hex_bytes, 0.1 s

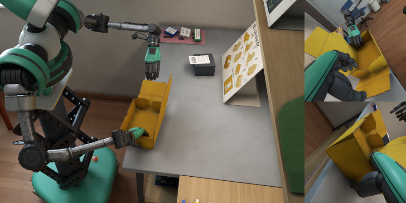R -65 1181 933, 38 92 2, 14 -8 99, 4, tips 16 40 123, 21 60 125, 4 59 125, -13 59 121, -28 58 110. L -17 1038 1271, 4 98 -22, 15 21 97, 60, tips 15 -9 125, 21 -84 126, 4 -85 125, -12 -88 122, -28 -96 107. Base. Camera 2000, -1 70 72, 100 1 0

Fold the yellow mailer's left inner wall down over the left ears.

800800800800800800FFB8008008008008008008008008008008008008008008007CC9248358457C082A4FA8017F47F6800800800800800800800800800800800800800800800
